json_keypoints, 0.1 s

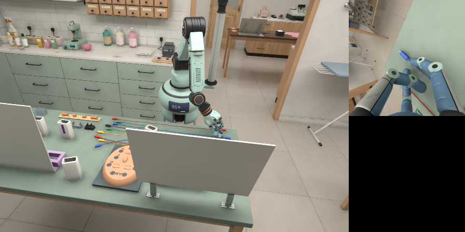R 386 275 37, 6 64 -77, -6 -76 -64, 26, tips 0 29 102, 15 8 146, -16 8 146. Base. Camera 1378 95 755, -84 -8 -54, -12 99 4
{"arm": {"points": [379.1, 197.8, 128.9, 387.0, 292.1, 51.6, 384.4, 256.9, 22.0], "thumb": [0.0, 28.6, 102.1], "index": [14.7, 8.2, 146.3], "middle": [-15.6, 8.3, 146.0]}, "base": [0.0, 0.0, 0.000]}

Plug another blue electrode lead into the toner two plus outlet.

{"arm": {"points": [379.3, 206.0, 119.6, 387.5, 300.7, 42.8, 384.7, 265.4, 12.9], "thumb": [0.0, 28.6, 102.2], "index": [14.7, 8.0, 146.4], "middle": [-15.6, 8.3, 146.1]}, "base": [0.1, 0.0, 0.000]}
